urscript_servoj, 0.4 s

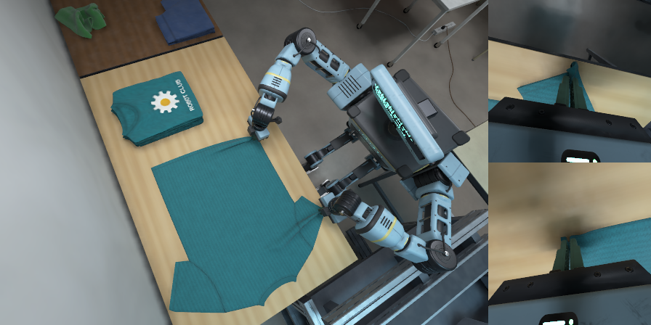R joints -12 135 38 98 117 -68 41, 548 -329 19, 0 0 -100, 11 99 -1, 5. L joints 142 32 -101 108 101 -84 68, 493 117 19, 0 0 -100, 11 99 0, 5. Torso joints 247. Base. Camera 952 -28 1005, -28 -21 -94, -83 55 12
servoj([-0.2171, 2.3642, 0.6642, 1.7088, 2.0375, -1.1937, 0.7217]) # right
rq_move(244) # right
servoj([2.4746, 0.5600, -1.7599, 1.8835, 1.7715, -1.4580, 1.1822]) # left
rq_move(244) # left
set_torso([0.247])
set_base([0.000, 0.000, 0.0000])

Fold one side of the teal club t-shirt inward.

servoj([-0.1779, 2.3376, 0.6583, 1.7596, 2.0352, -1.2020, 0.7420]) # right
rq_move(240) # right
servoj([2.4898, 0.5766, -1.7476, 1.9278, 1.7845, -1.4689, 1.2111]) # left
rq_move(240) # left
